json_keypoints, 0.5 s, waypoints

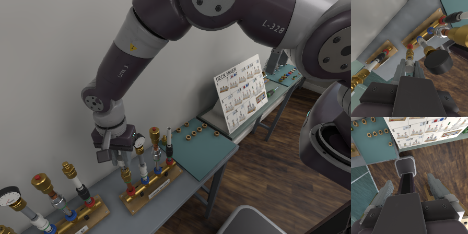R 325 -126 383, 0 0 -100, 0 -100 0, 94. L 454 474 243, 0 1 -100, -77 -64 -1, 24. Base. Camera 124 585 677, 54 -53 -65, -69 -72 1
{"right": {"points": [325.0, -126.6, 502.7, 325.0, -69.5, 382.7, 325.0, -183.5, 382.7]}, "left": {"points": [453.6, 473.2, 362.6, 437.1, 460.1, 242.4, 470.9, 488.5, 242.8]}, "base": [0.0, 0.0, 0.000]}

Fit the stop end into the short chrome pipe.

{"right": {"points": [327.5, -124.0, 502.7, 327.3, -67.0, 382.7, 327.3, -181.0, 382.8]}, "left": {"points": [454.5, 474.7, 366.0, 446.8, 468.9, 245.9, 462.1, 481.8, 246.0]}, "base": [0.1, 0.0, 0.000]}
